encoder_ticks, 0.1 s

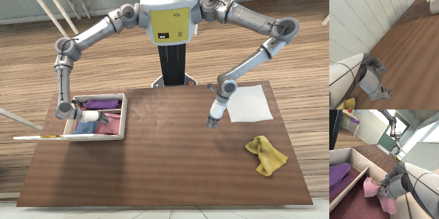R joints 60 74 -71 69 147 -76 -97, 598 -438 88, 0 24 -97, 0 97 24, 0, tips 17 41 136, 25 57 136, 7 56 137, -11 52 132. L joints 76 69 -98 120 39 -40 69, 627 208 102, 0 0 -100, -91 42 0, 53, tips 13 -17 134, 25 -85 135, 6 -86 136, -11 -86 132. Torso joints 709. Base. Camera 993 12 999, -44 -7 -89, 1 100 -9
2728,2884,1241,2828,3723,1187,939,0,17,41,136,25,57,136,7,56,137,-11,52,132,2908,2834,934,3411,2490,1589,2839,53,13,-17,134,25,-85,135,6,-86,136,-11,-86,132,709,0,0,2048

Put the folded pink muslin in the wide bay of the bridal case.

2687,2857,1291,2764,3710,1146,908,0,20,67,125,22,42,131,6,47,132,-11,52,132,2909,2834,934,3411,2491,1589,2838,53,13,-16,134,25,-85,135,6,-86,136,-11,-86,132,709,0,0,2048
